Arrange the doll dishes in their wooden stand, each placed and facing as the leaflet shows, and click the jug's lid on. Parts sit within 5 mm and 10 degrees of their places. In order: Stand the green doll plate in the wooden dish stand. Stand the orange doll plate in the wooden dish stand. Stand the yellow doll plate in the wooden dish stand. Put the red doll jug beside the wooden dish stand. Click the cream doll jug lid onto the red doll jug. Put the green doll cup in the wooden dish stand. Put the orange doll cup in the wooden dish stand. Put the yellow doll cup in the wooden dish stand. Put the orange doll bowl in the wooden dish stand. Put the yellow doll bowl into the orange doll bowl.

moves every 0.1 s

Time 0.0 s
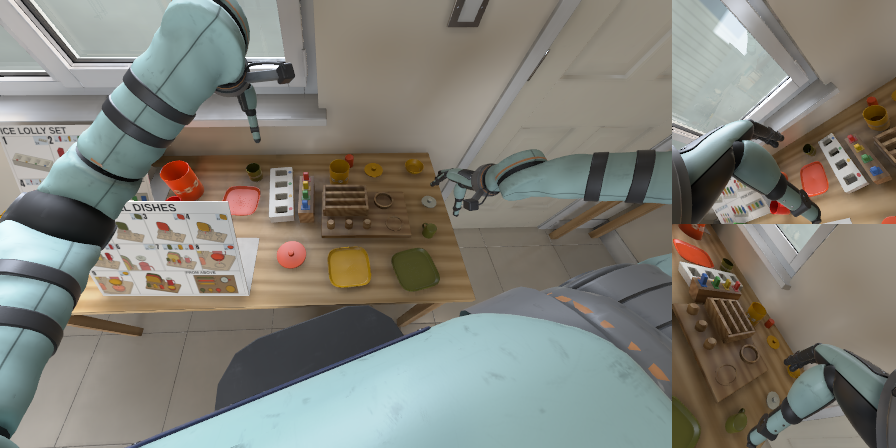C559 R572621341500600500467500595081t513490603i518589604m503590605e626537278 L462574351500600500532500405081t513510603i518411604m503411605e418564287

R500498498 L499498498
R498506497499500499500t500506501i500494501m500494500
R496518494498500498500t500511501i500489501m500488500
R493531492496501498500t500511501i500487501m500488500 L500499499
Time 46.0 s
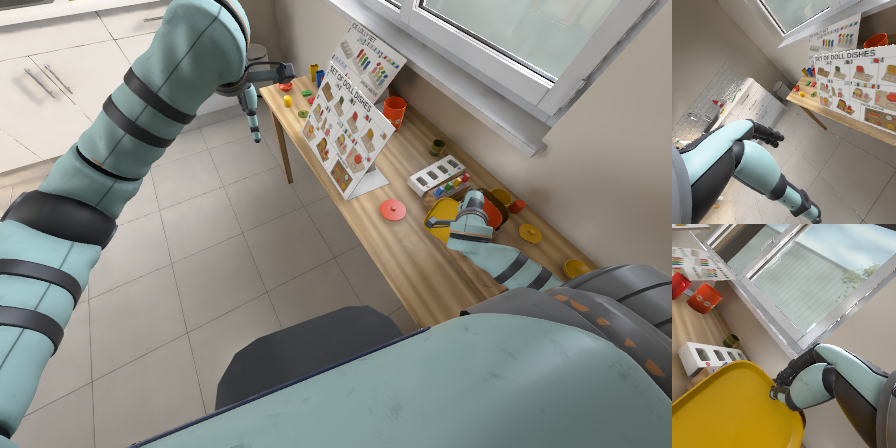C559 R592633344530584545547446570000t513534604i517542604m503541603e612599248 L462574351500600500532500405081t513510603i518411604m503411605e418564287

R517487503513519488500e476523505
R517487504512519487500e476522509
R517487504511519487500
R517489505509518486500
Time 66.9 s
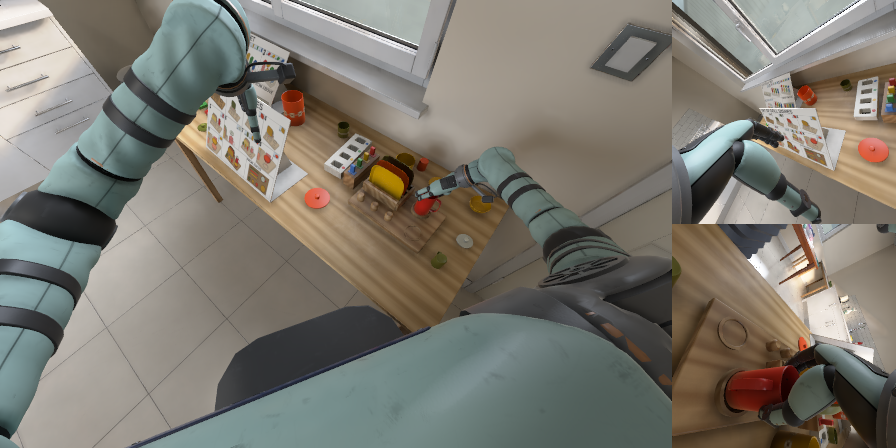C559 R578655366495594532402501483046t514511604i516569605m504568605e605592289 L462574351500600500532500405081t513510603i518411604m503411605e418564286

R499506499t500518497i500486498
R499502499
hold
hold
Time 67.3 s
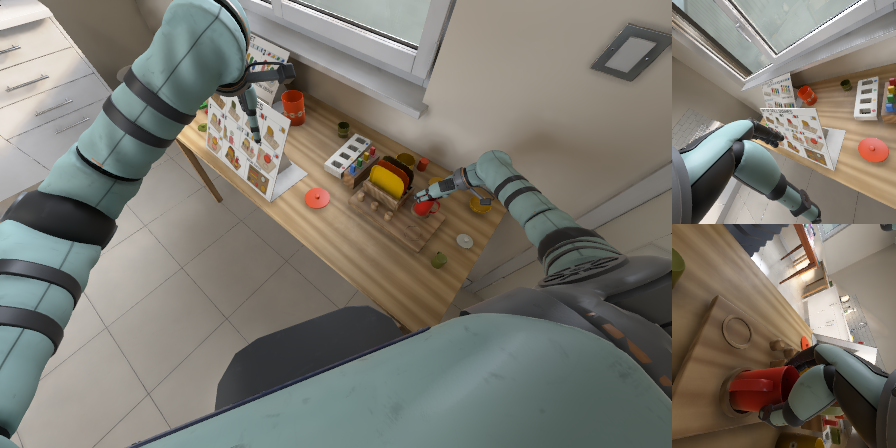C559 R578657367495594532401501483046t513511604i516569605m504568605e604593290 L462574351500600500532500405081t513510603i518411604m503411605e418564287

hold
Rt500509499i500493500m500497500
Rt501500500i500500501m500499500
Rt500499500i500501500m500501500
Rt500499500i500501500m500502500
Rt500499500i500502499m500503500
Rt500498500i500503500m500503500
Rt500494500i500505500m500505500
hold
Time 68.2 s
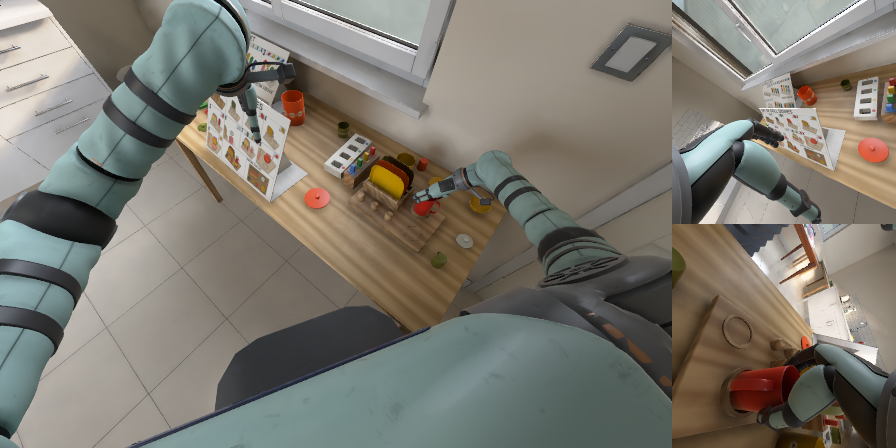C559 R578657366495594532401501483055t513506604i517574605m504573605e604593290 L462574351500600500532500405081t513510603i518411604m503411605e418564286

Rt500497500i501502500
hold
R499493499
R499483499
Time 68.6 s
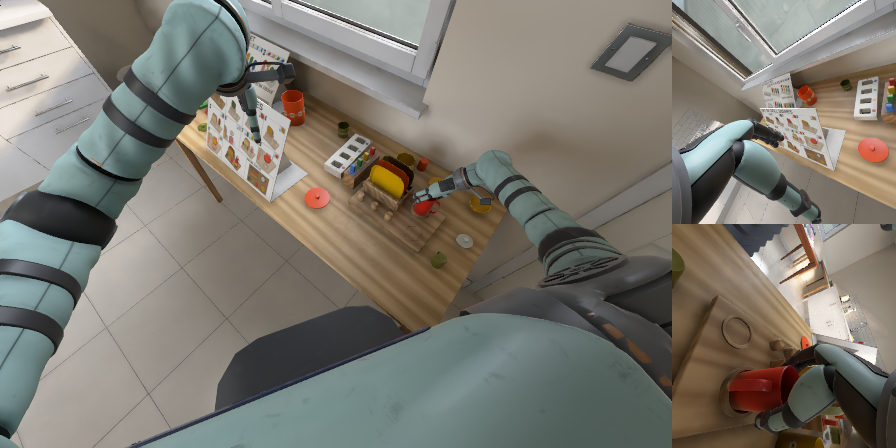C559 R578656367495594532401501483060t513503604i518576605m504575605e604592290 L462574351500600500532500405081t513510603i518411604m503411605e418564286

R500476498t500506500i500494500m500494500
R500473498t500512500i500489500m500489500
R502473496501503499500t500512500i500488500m500488500
R506472492501509498500t500503500i500496500m500496500
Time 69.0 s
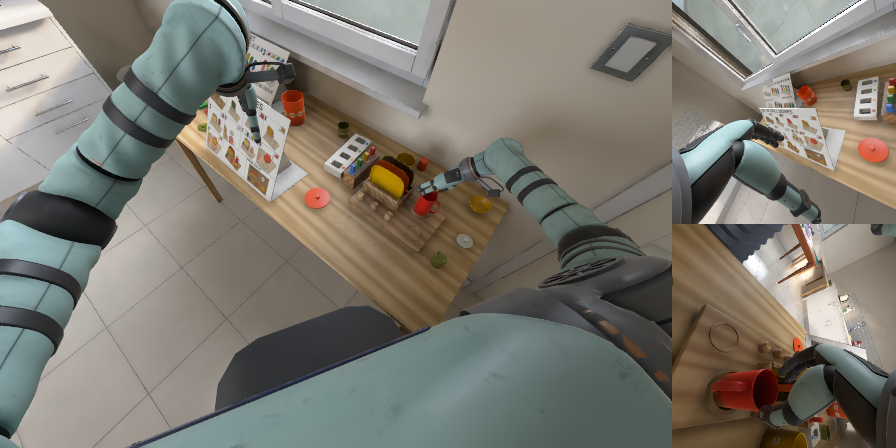C559 R578647366496594533401502484045t513511605i518568605m504568605e610588287 L462574351500600500532500405081t513510603i518411604m503411605e418564286

R510479487500516496500t500504500i500497500m500499500
R513493484500521495500t499500500i500498500m500498500
R517503481500524496500t500504500i500495500m500495500
R522507479498526498500t500501500i500499500m500499500
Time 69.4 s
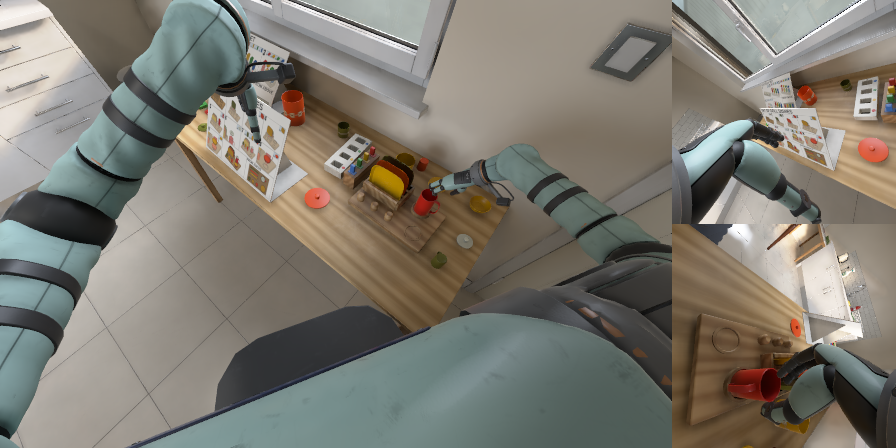C559 R584641361511594532401508510036t513515605i518563605m504564605e619582276 L462574351500600500532500405081t513510603i518411604m503411605e418564287

R527510478496526502500t500509499i500495499m500498500
R531512477495525506500t500502500i500499500
R533513476495525509500t500504500i500497500m500498500
R534514476496524510500t500499500i500501500
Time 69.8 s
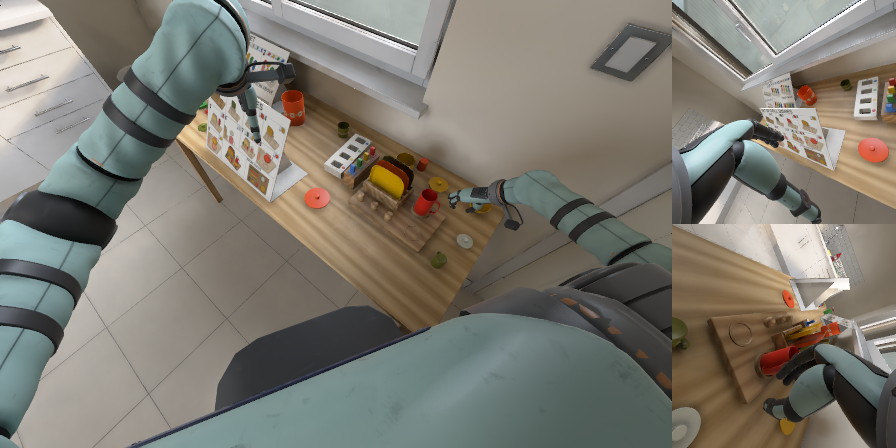C559 R598647349516597518414504552028t513519604i518559605m504561605e623581263 L462574351500600500532500405081t513510603i518411604m503411605e418564287

R530516479496524510500
R523518483495525509500i500501500
R516519487494524508500
R510520490494522507500
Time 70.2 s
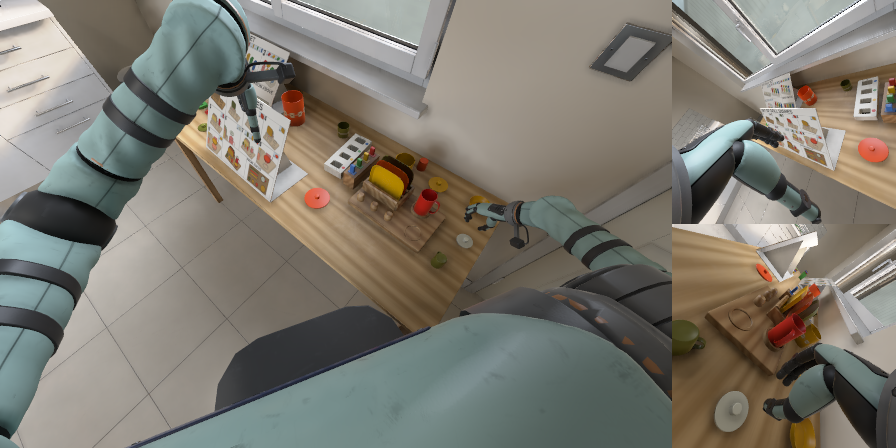C559 R609656342506600506439498579029t513519604i518560605m504560605e623583255 L462574351500600500532500405081t513510603i518411604m503411605e417564287

R506520493496518505500
R504519495497512503500
R502513497498507502500
R500505498
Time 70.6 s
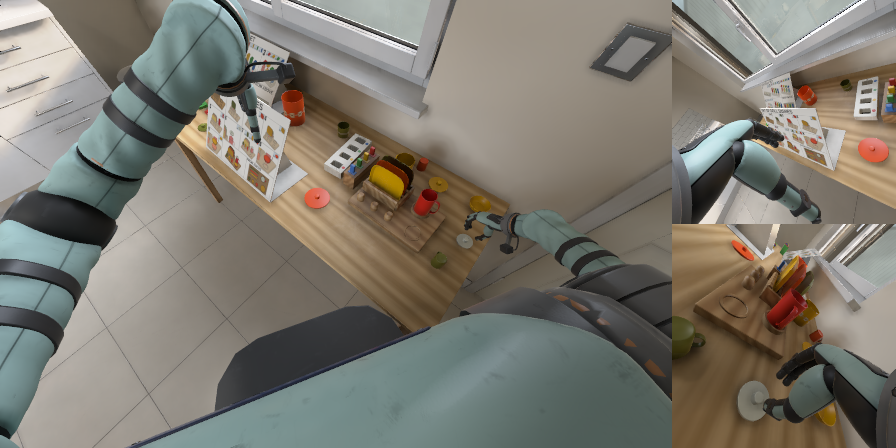C559 R611664340500600500457500590029t513519604i518560605m504560605e621587255 L462574351500600500532500405081t513510603i518411604m503411605e418564287

hold
hold
hold
R499509497500498499500t500502500i500499500
